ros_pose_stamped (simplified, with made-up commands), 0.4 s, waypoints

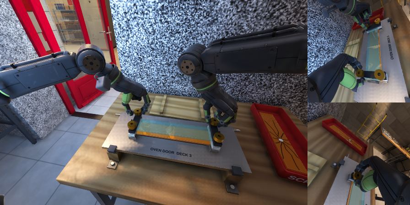R 440 -129 130, 1 1 -100, -17 -98 -1, 18, tips 11 31 123, 25 63 125, 7 64 125, -10 43 56, -22 42 51. L 439 142 131, -1 1 -100, -53 85 1, 28, tips 16 -25 124, 24 -68 125, 6 -67 125, -10 -43 56, -22 -41 51. Base. Camera 107 17 429, 79 15 -59, 18 -98 0
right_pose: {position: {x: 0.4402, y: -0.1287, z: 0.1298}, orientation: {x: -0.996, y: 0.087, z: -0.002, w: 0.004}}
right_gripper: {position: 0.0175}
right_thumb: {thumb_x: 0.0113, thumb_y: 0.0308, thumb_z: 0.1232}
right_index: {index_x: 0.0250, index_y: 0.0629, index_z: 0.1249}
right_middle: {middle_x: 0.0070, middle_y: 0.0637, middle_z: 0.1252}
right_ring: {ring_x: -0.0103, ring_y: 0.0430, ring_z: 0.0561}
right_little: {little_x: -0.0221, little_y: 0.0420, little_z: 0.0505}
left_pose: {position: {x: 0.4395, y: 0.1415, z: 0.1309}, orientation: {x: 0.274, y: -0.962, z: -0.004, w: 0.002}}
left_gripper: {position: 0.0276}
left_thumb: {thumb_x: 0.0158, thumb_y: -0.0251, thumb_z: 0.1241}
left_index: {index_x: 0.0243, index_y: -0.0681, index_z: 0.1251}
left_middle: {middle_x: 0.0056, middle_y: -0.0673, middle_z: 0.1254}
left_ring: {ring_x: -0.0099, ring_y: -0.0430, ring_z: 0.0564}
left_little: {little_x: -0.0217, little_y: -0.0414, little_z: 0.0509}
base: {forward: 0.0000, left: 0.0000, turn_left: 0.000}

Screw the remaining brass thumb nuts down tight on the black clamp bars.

right_pose: {position: {x: 0.4415, y: -0.1269, z: 0.1310}, orientation: {x: -0.996, y: 0.090, z: 0.000, w: 0.006}}
right_gripper: {position: 0.0025}
right_thumb: {thumb_x: 0.0263, thumb_y: 0.0607, thumb_z: 0.1103}
right_index: {index_x: 0.0210, index_y: 0.0479, index_z: 0.1199}
right_middle: {middle_x: 0.0056, middle_y: 0.0480, middle_z: 0.1182}
right_ring: {ring_x: -0.0106, ring_y: 0.0424, ring_z: 0.0559}
right_little: {little_x: -0.0216, little_y: 0.0416, little_z: 0.0508}
left_pose: {position: {x: 0.4395, y: 0.1415, z: 0.1302}, orientation: {x: 0.615, y: -0.789, z: -0.003, w: 0.004}}
left_gripper: {position: 0.0267}
left_thumb: {thumb_x: 0.0160, thumb_y: -0.0252, thumb_z: 0.1241}
left_index: {index_x: 0.0242, index_y: -0.0668, index_z: 0.1251}
left_middle: {middle_x: 0.0056, middle_y: -0.0654, middle_z: 0.1254}
left_ring: {ring_x: -0.0102, ring_y: -0.0424, ring_z: 0.0562}
left_little: {little_x: -0.0213, little_y: -0.0414, little_z: 0.0508}
base: {forward: 0.0001, left: 0.0000, turn_left: 0.000}
